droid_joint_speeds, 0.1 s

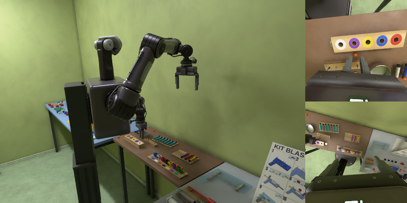R joints 148 -6 -131 70 -72 69 119, 503 1 487, 0 0 -100, 57 -82 0, 110. L joints 87 87 -119 115 -61 -13 121, 320 392 54, 0 0 -100, -10 99 0, 23. Torso joints 729. Base. Camera -94 -1100 741, 32 91 -26, 94 -34 -5

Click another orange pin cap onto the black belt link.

[0.01, 0.00, 0.01, 0.01, 0.00, 0.00, 0.01, 0.00, -0.06, -0.06, -0.03, -0.06, 0.10, -0.01, -0.02, 0.79, 0.000, 0.000, 0.000, 0.00]
